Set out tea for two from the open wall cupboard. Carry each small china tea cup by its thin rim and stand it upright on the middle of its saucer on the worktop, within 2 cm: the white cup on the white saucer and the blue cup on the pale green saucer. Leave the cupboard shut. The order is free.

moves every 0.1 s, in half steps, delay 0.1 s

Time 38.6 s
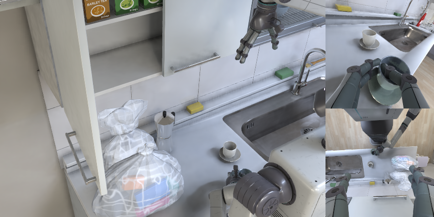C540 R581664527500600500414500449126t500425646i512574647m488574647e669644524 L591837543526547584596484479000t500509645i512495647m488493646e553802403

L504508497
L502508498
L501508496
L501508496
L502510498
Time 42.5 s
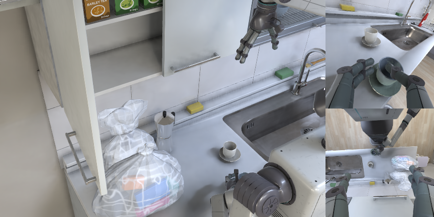C540 R581664527500600500414500449126t500425646i512574647m488574647e669644524 L590837538523547585597484483025t500522645i512480647m488480647e555800398

L491468469
L487468470498498498500
L479466469495496495500
L464460465491492491500
L449454459488490488500
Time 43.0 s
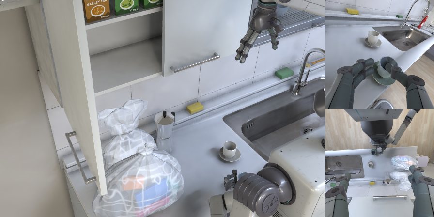C540 R581664527500600500414500449126t500425646i512574647m488574647e669644524 L586829530522549584597481485025t500522645i512480647m488480647e555797389

L432446451484488484500
L420444449483486482500e474468459
L411442448483484480500e468464458
L407444447483486478500e460458459
L405444447485486478500
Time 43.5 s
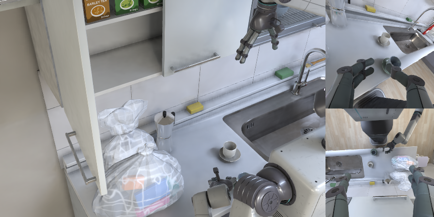C540 R581664527500600500414500449126t500425646i512574647m488574647e669644524 L565815517521558579594465501025t500522645i512480647m488480647e549789378

L403446448487486480500
L403450448489486483500e472450458
L403452448494486485500e492456459
L405452447498486484500e506462461
L403450446500486484500e515468465
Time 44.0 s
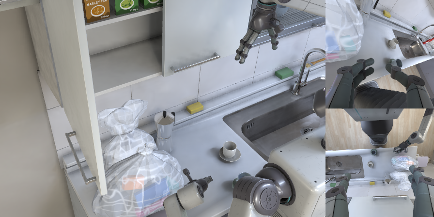C540 R581665527500600500414500449126t500425646i512574647m488574647e669644524 L539802502522562576585450516025t500522645i512480647m488480647e540776367

L405448443500488486500e520478473
L407448445502490488500
L407448445504492487500
L405448443506494487500
L405446443508496487500
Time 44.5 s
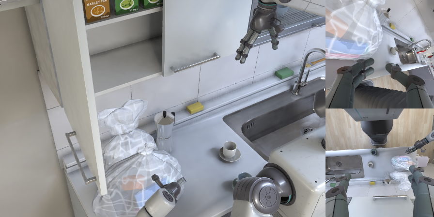C540 R581664527500600500414500449126t500425646i512574647m488574647e669644524 L512788487523558579576439523025t500522645i512480647m488480647e544770361

L407444445508496489500
L407442445510496488500
L409442445510496486500
L411444446510498486500
L409440445512498488500
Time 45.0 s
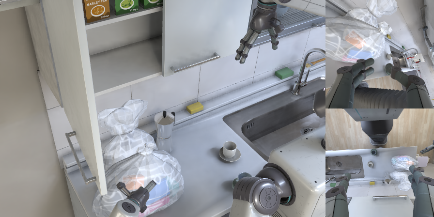C540 R581664527500600500414500449126t500425646i512574647m488574647e669644524 L487774472527547584567428520025t500522645i512480647m488480647e540770362

L409440445514498488500
L411438444514498486500e451478513
L413436444512498486500
L413434446512496488500
L417434448514496488500
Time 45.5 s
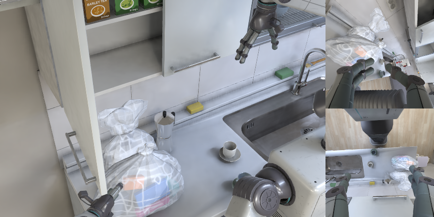C540 R581664527500600500414500449126t500425646i512574647m488574647e669644524 L462758458530533589557418511025t500522645i512480647m488480647e528766367

L417428446516496487500
L421428447514496488500
L424422449514496488500
L430418450514496488500
L439410454517496489500e451440521
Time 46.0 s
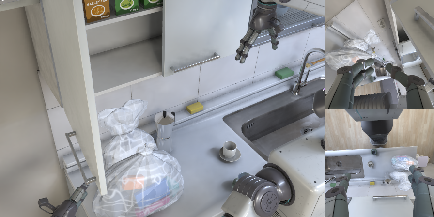C540 R581664527500600500414500449126t500425646i512574647m488574647e670644524 L440738443530517594546411501025t500522645i512480647m488480647e513756373

L450398461517496491500
L469392470517500493500
L487380480518502495500
L507380493516506498500
L523380503516510498500
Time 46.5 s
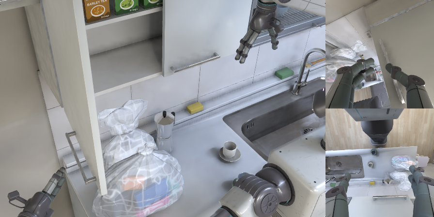C540 R581664527500600500414500449126t500425646i512574647m488574647e670644524 L430710435531500595540409487025t500522645i512480647m488480647e502742379

L532390509514514500500
L538406513510514501500
L539426515506514501500
L539444515506512501500
L530464510504508501500
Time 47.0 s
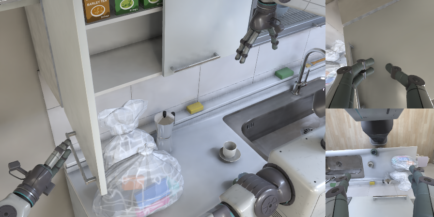C540 R581664527500600500414500449126t500425646i512574647m488574647e670644524 L438686438542491590538411474025t500522645i512480647m488480647e498734382

L517484504
hold
hold
hold
L504496499
L506496499500502500500t500498500i500503500m500502500
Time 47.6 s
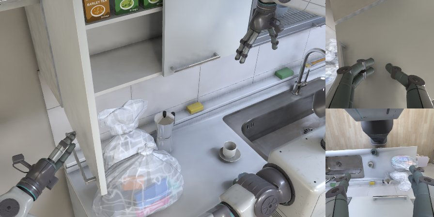C540 R581664527500600500414500449126t500425646i512574647m488574647e670644524 L440683439544490589537411472025t500522645i512480647m488480647e498733383

L510492502500504502500t500496500i500505500m500505500
L517488506500506502500t500496500i500505500m500505500
L526486510500510502500t500496500i500505500m500505500
L532488513498510502500t500499500i500501500m500501500
L537492517498510502500t500496499i500504499m500503499
